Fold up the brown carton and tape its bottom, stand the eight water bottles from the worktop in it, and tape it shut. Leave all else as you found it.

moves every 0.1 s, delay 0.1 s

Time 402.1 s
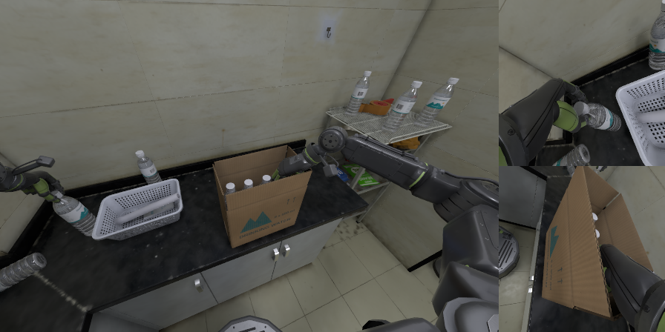C540 R536610351507600501402507517046t515517624i523578626m507578625r490540566l479539559e611567298 L335613342501600499558498418020t515471624i524438625m506434626r490457556l478458551e372568250 E488541

R497465501 L501481499500499500500
R496457502 L501470499t501479493i498509497
R499454503500501500500t500500501 L501458499500500500500t501478492m500515493
R502453507500502500500t500499500 L502450499t501477492
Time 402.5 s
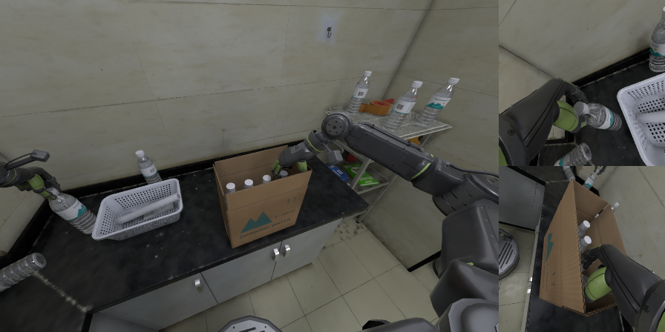C540 R535595351507600502402507517045t515517624i523578626m507578625r490540566l479539559e609563302 L335605342501600498558498419020t515471624i524438625m506434626r490457556l478458551e372565251 E488541

R510460513501505502500 L505445500500501500500t501478493
R521470520502509504500 L508444501
R534481528503513505500e508492493 L519447504500503500500
R542489534503516506500 L531455507500506500500t501480493i499508497m499514494
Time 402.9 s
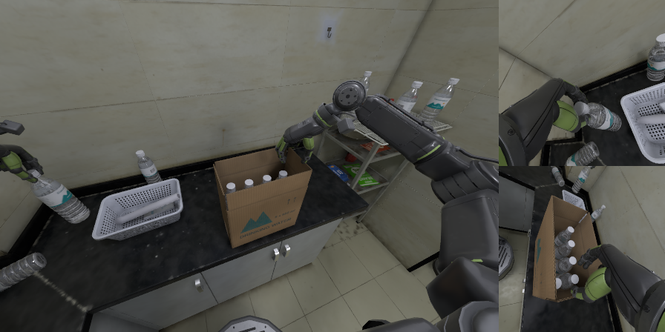C540 R540580359504600503404503527046t515516624i523578626m507578625r490540566l479539559e610558301 L337583343502600498557498418020t515471624i524438625m506434626r490457556l478458551e373557255 E488541

R546493537504517507500 L544464511500509500500
R547494539504518508500e504502497 L552471513500511500500t501481494i499507498e506490512
R547495539504518507500e503499497 L556474513500511500500
R547495538504518507500 L556473511500511500500t501480494
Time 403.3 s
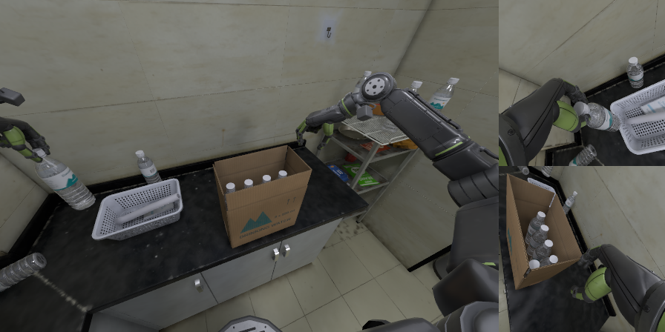C540 R559576375494600508414491551046t515516624i523578626m507578625r490540566l479539559e612558298 L356569348501600498545498411020t515471624i524438625m505435626r490457556l478458551e375553260 E488541

R545495537504518507500 L556473509500512500500
R545496537504518507500 L556474507500512500500
R541495534504516506500 L557473506500512500500t500482494
R534495528504514505500 L557472505500513499500
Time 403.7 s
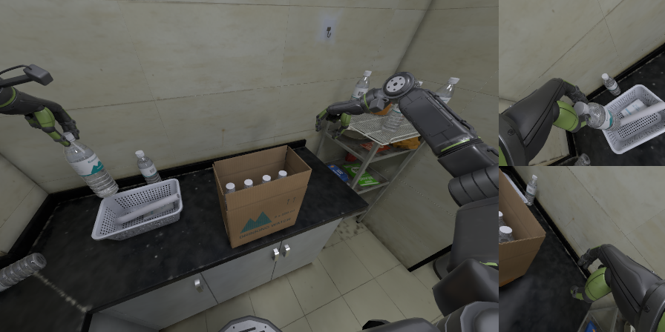C540 R578575392486598515432479570046t515516624i523578626m507578625r490540566l479539559e610558300 L380559353500600498529498404020t515471624i524438625m505435626r490457556l478458551e379550267 E488541

R522497518503510503500 L555472503500513499500m501513495
R512497509502506501500 L555472502500513500500t500483495
R504497503 L555471500500513500500i498506498e519483519
L555471499500513500500
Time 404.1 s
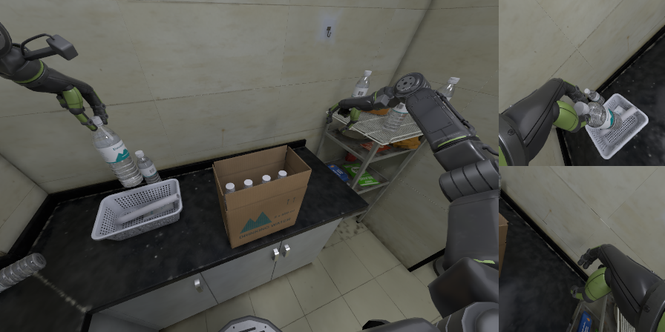C541 R587574399484597520443474578046t515516624i523578626m507578625r490540566l479539559e608557302 L404548355500600498510498400020t515471624i524438625m507434626r490457556l478458551e386544275 E488541

L555471498500513500500t501484495i499505498m499512495
L555471497499513500500t501485495
L554471497500513499500
L554471496500513499500t501483494i499506498m500513494
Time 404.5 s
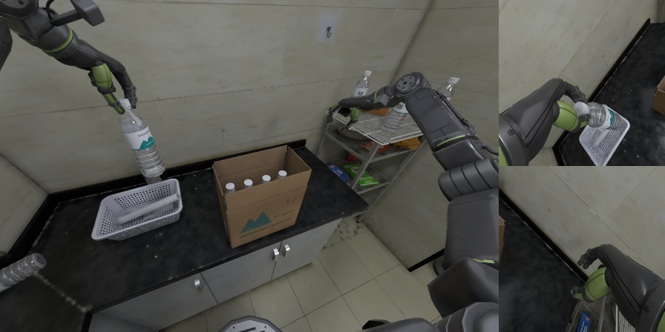C541 R587574400485597521443474578046t515516624i523578626m507578625r490540566l479539559e608557302 L428537355500600497490497401020t515471624i524438625m506434626r490457556l478458551e397536284 E488541

L554473494500514500500t501480494i498507498m500514494
L555476493500514500500t502477492i498509497m499515493
L556483492500515500500t502476492m499516493e532485512
L557489490500515500500t502477492e531489511
